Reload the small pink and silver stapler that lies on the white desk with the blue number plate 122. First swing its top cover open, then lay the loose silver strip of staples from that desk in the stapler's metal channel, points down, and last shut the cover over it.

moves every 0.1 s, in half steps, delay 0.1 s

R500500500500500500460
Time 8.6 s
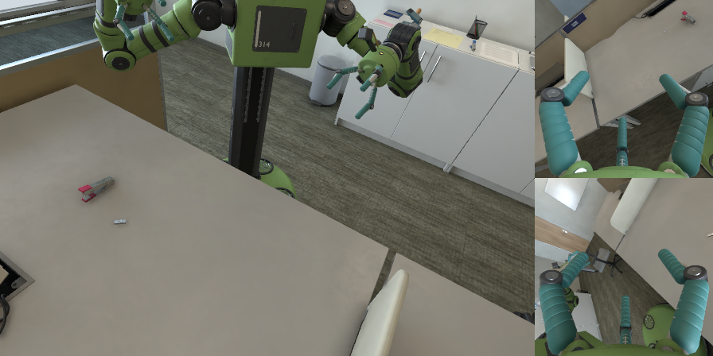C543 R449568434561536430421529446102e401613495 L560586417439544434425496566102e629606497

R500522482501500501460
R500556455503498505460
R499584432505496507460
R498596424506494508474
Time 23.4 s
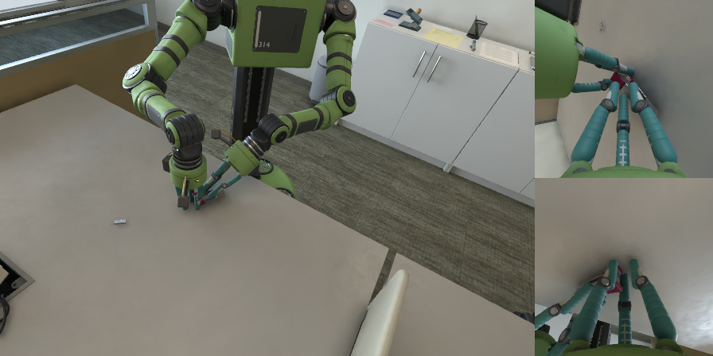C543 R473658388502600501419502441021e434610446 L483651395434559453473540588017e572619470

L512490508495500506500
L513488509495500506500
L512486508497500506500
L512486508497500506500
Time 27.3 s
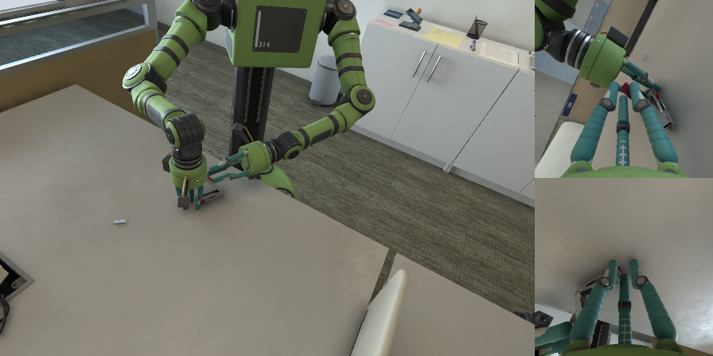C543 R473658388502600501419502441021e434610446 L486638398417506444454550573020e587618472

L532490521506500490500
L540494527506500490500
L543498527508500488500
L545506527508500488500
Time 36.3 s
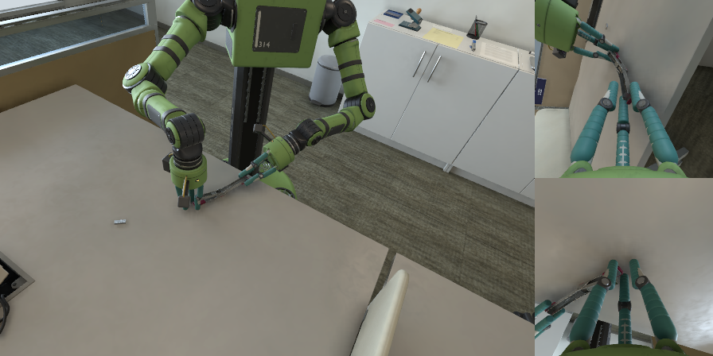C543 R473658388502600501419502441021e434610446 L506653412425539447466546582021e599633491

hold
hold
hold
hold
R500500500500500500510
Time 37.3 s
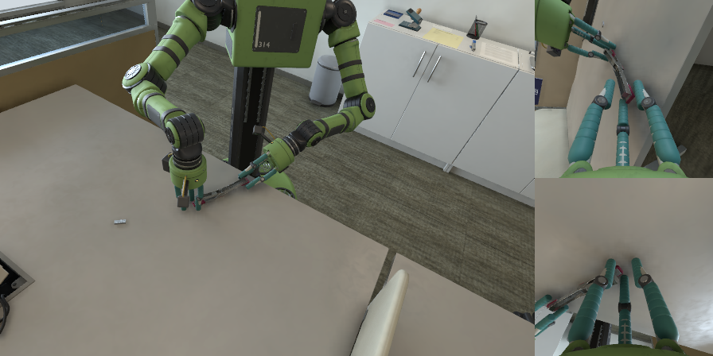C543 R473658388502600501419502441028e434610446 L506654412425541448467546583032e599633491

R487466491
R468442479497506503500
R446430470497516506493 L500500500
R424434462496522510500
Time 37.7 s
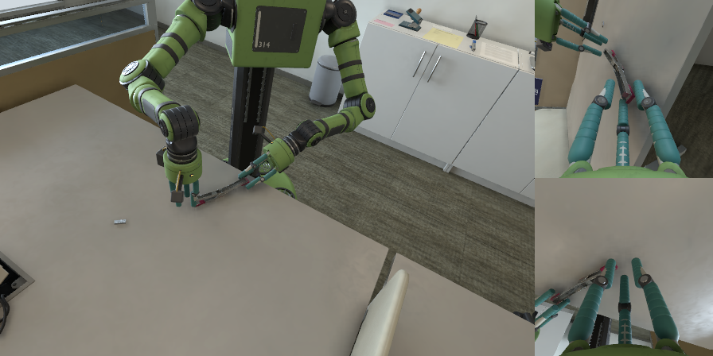C543 R469650386501600500418501443028e433607445 L506654412425541448467546583032e599633491

R408448458496524510500
R398466458495524512500
R394478456494524510500
R391492457494524510500
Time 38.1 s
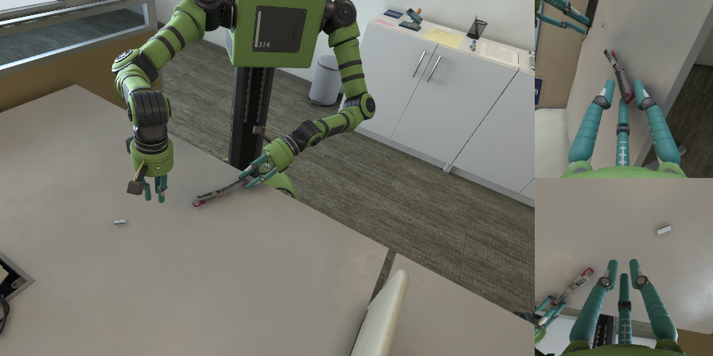C543 R452641378494600498410494457021e431600443 L506654412425541448467546583032e599633491

R394504456494524510500
R412520467495524512500
R438530477495522512500
R468526488496516507500
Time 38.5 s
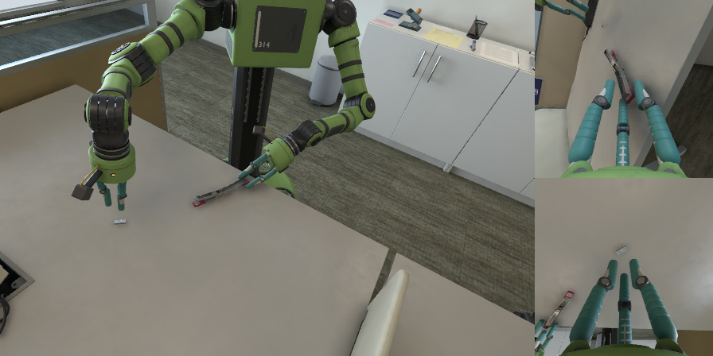C543 R432643371487599496405486473021e430595442 L506654412425541448467546583032e599633491

hold
hold
R500500500499500501500
hold
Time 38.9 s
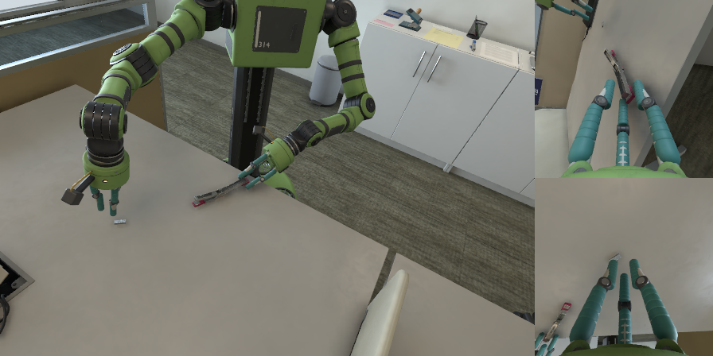C543 R431645370485599496404485477021e431595441 L506654412425541448467546583032e599633491

R500502500
R500518497
R500536494500502500500
R500548494
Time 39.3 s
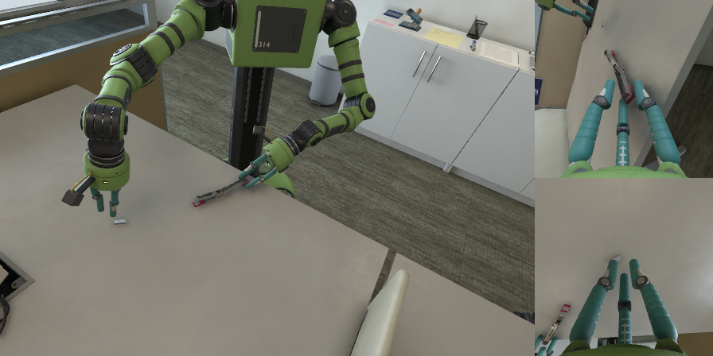C543 R431647370485599495404484477021e431596442 L506654412425541448467546583032e599633491

R500546497
R499538499
R500530500
R500520500
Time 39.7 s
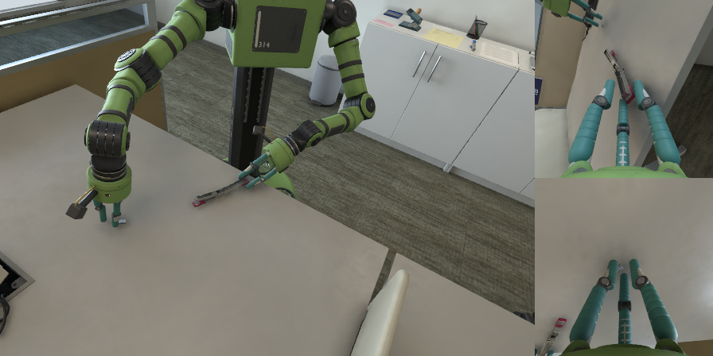C543 R430655369485599496404484478021e433598441 L506654412425541448467546583032e599633491

R500514500
hold
hold
hold
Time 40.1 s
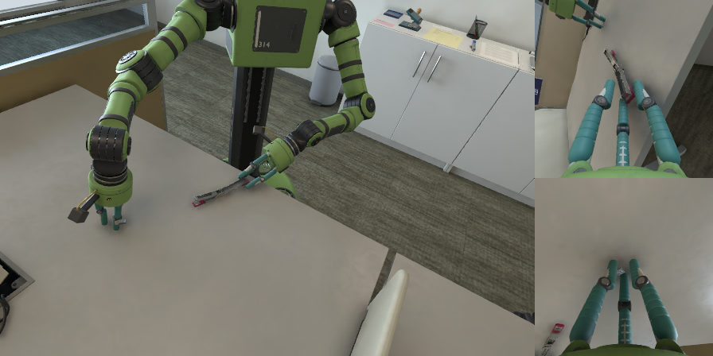C543 R431657369485599496404484478021e434599441 L506654412425541448467546583032e599633491

R500500500500500500488
hold
hold
hold
hold
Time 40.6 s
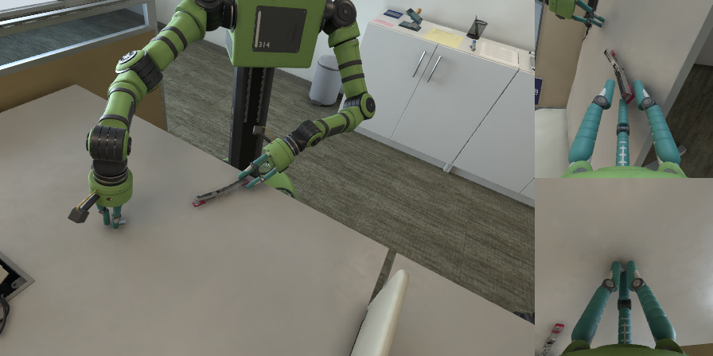C543 R431657369485599496404484478012e434599441 L506654412425541448467546583032e599633491

hold
R500490500
R504474501
R523448510495494503500
R545430522489486506500
R572432537485480511500
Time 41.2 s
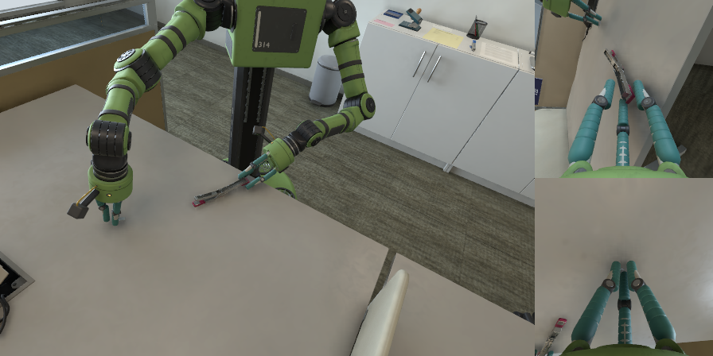C543 R432653370484599495404484477012e432598442 L506654412425541448467546583032e599633491

R589444547485478511500
R602464551485478511500
R605476554485480511500
R608488553485480511500
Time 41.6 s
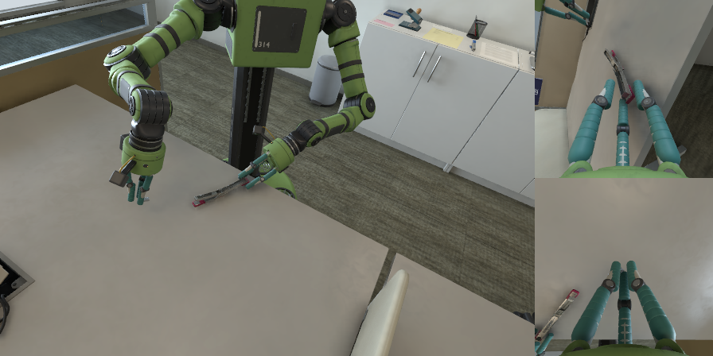C543 R447641377479596482409474466012e424600447 L506654412425541448467546583032e599633491

R609496555486478509500e514508494
R609512552486478509500e519500488
R603528549486478509500e522498485
R580542537484478509500e518500489
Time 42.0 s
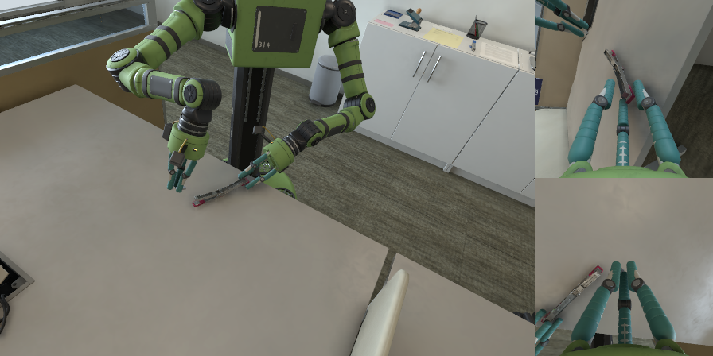C543 R467640387476592469417464458012e426601447 L506654412425541448467546583032e599633491

R551546524486480509500e508508497
R520534510490486505500
R507518504496492502500
hold
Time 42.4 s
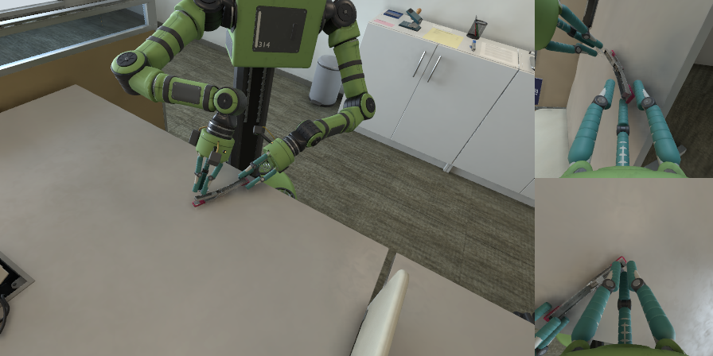C543 R478648393475587457425455452012e429602445 L506654412425541448467546583032e599633491

hold
hold
R501504499500502500500
R501510499500506497500
R503510500
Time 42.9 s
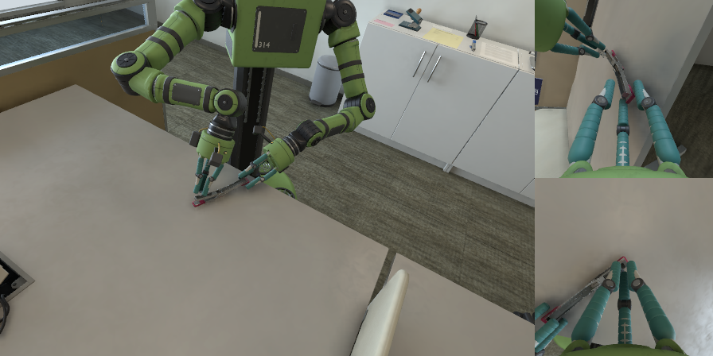C543 R479648393476587457425455451012e428603446 L506654412425541448467546583032e599633491

hold
hold
R500502500
hold
hold
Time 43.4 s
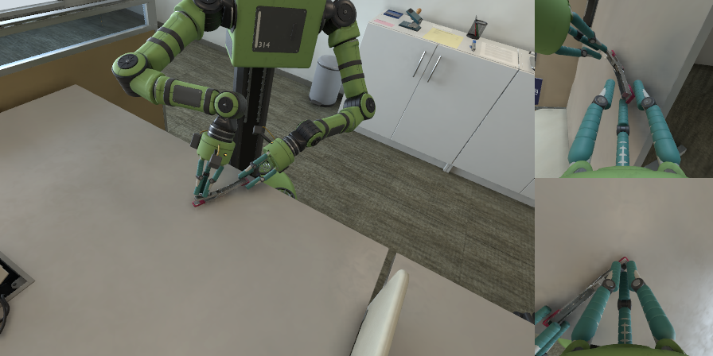C543 R479650393476587457424455453012e429603446 L506654412425541448467546583032e599633491

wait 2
R497502500
R497504500
hold
R497502503
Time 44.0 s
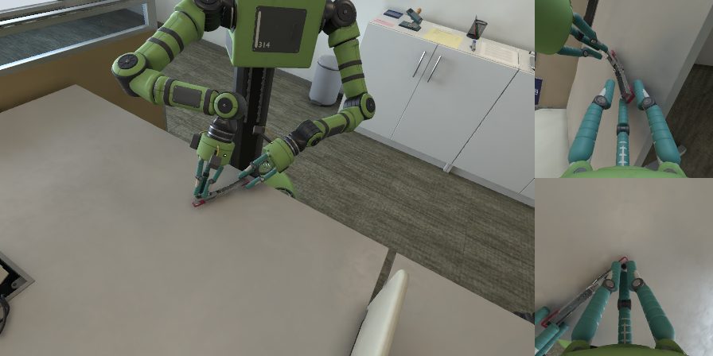C543 R479650393476587457424456453012e429604446 L506654412425541448467546583032e599633491

R496502504501500501500
R497502503509504508500
R500504500518506513500e534490477
R504502496522510517500e546478466
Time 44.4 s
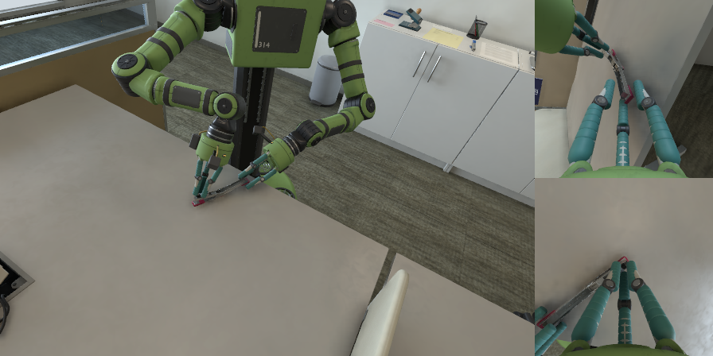C543 R478651393474587459424455453012e429604446 L506654412425541448467546583032e599633491

R504502496522510517500
R503500497516506512500e530482478
hold
hold
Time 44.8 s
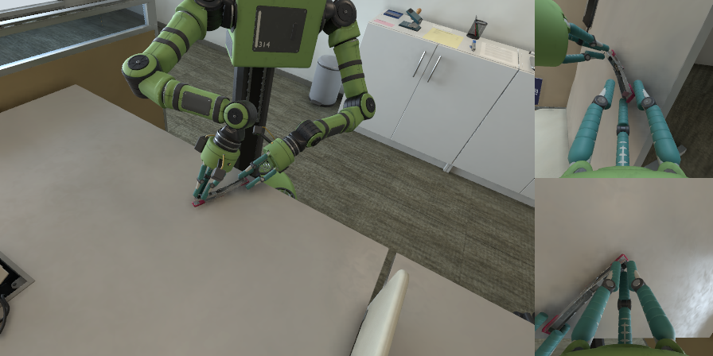C543 R479651393463589473426454450012e437600440 L506654412425541448467546583032e598633491

hold
R500500500
R500500500500500500506
hold
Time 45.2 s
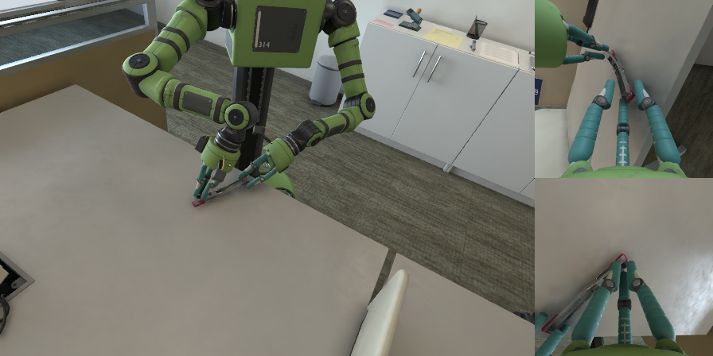C543 R479651393463589473426454450012e437600440 L506654412425541448467546583032e599633491

hold
hold
R500500500500500500506
R500496500
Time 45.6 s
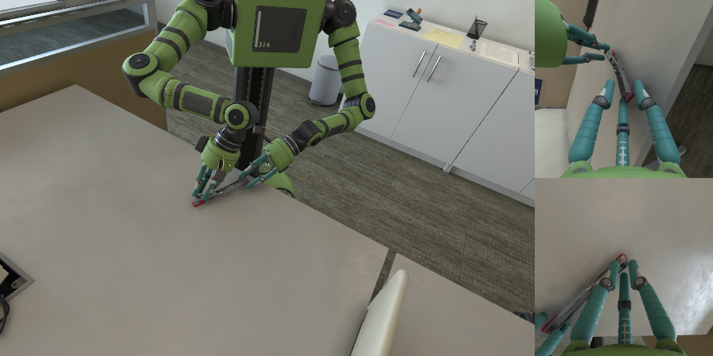C543 R478651393463589473426454450018e437600440 L506654412425541448467546583032e599633491

R499490499501500499508e498486496
R496486496508500488500e483480501
R491486492514500478500
R485490490521498470500
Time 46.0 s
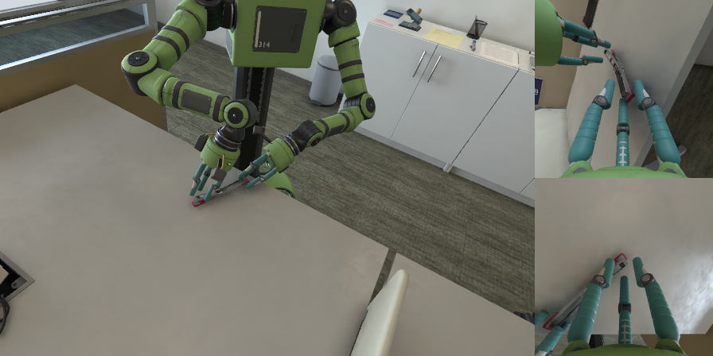C543 R478650392465590475426457449032e436598439 L506654412425541448467546583032e599633491

R482492487522498469500
R482498487522498469500
R485502487522498469500
R488504489522498469500
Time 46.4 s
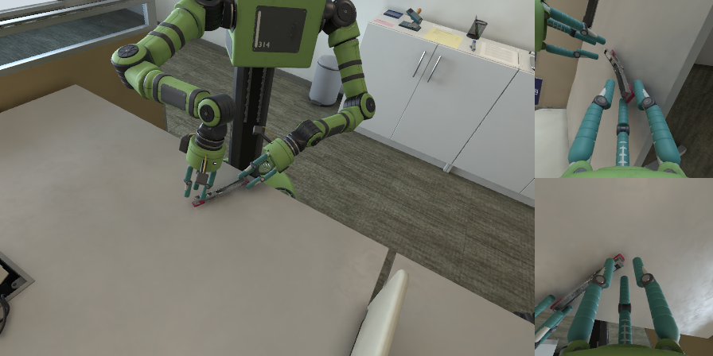C543 R475648390483598488420479444032e431596442 L506654412425541448467546583032e599633491

R491504492521498470500
R496504496513498479500
hold
hold
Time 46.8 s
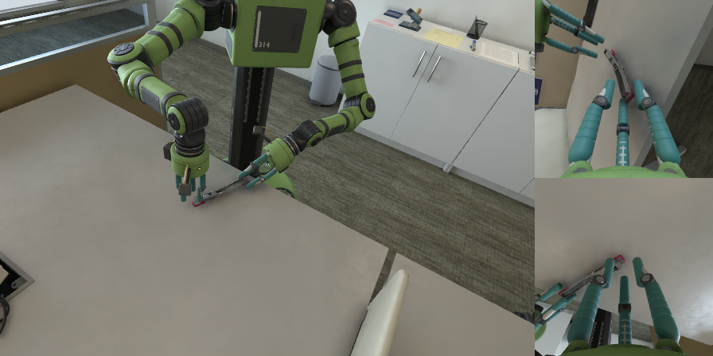C543 R473649389501600501419501442032e429596443 L506654412425541448467546583032e599633491

hold
R500516500 L500496500500498500497
R499534499500498500500 L499494501
R500542500 L499494501500498500500
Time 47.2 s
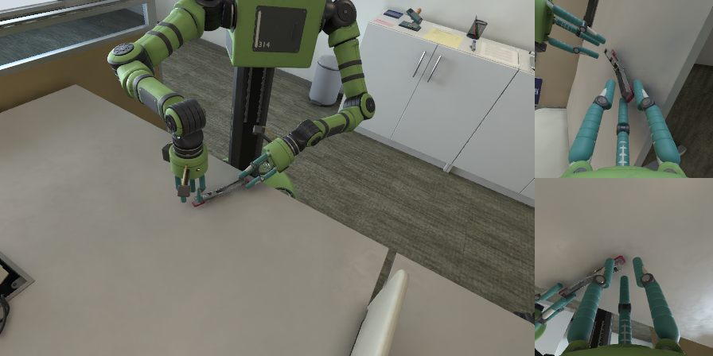C543 R474651389502600501419502441032e429596443 L506654412425541447467546583029e598633491

R500538500 L500498500500498500500
R500526500
R499518501
hold
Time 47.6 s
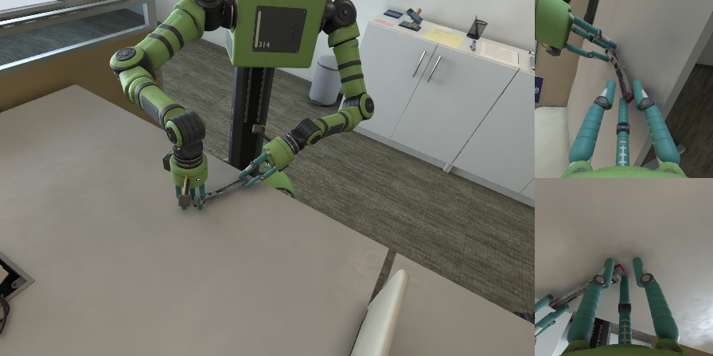C543 R473657388502600501420502441032e429599443 L506653412426541447466546582029e598634492

R500504500
hold
R500502500500500500482 L499500499500500500489
hold
hold
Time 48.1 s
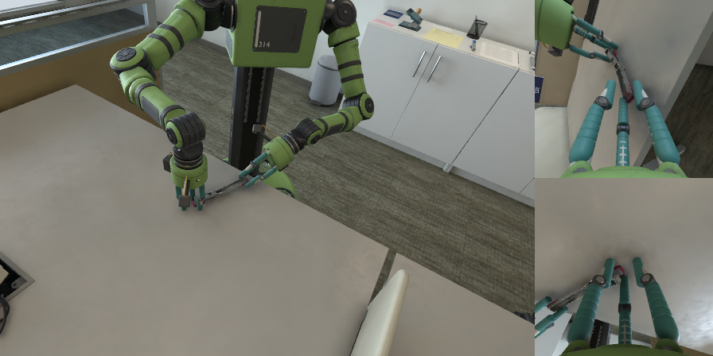C543 R473658389502600501420502441032e429599444 L506653412426541447466546582029e598634492

hold
hold
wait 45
L500498500501500499500
L496490499509500487500
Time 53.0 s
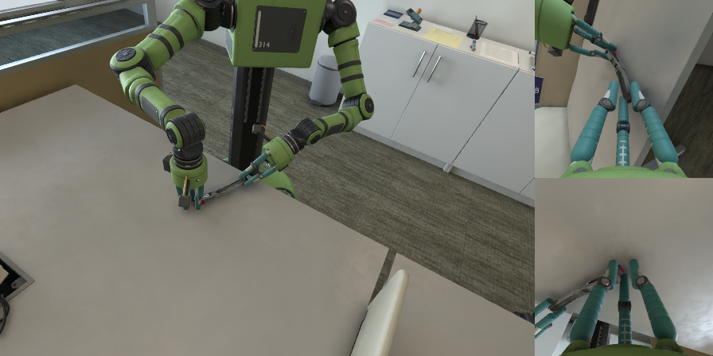C543 R473658389502600501419502441021e429599444 L506653412426541447466546582021e598633492

L493480496518500476500
L490474494524500467500e478458435
L490474491526500465500e472446427
L488474489526500462500
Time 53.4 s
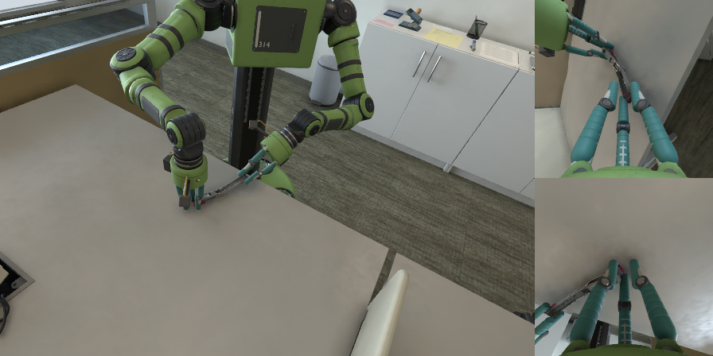C543 R473658389502600500420502441021e429599444 L505650412432554451471542586021e596630486

L485476490526500465500
L484478488526500465500
L484478488524500467500
L478472483506500490500
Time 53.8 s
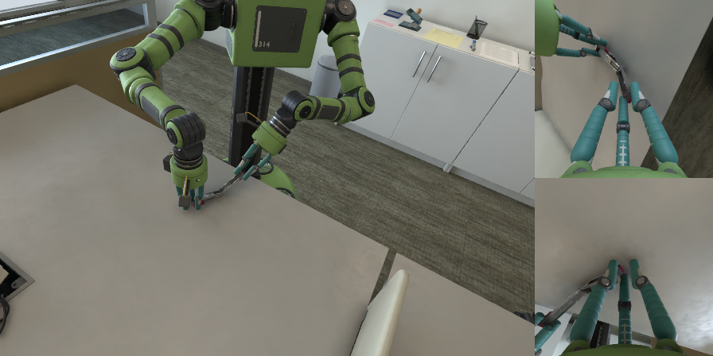C543 R473658388502600500419502441021e429599444 L503646410447576462480532593021e587619472

L472468480490500515500
L467468476478500531500
L465472474474500535500
L460480473472500537500
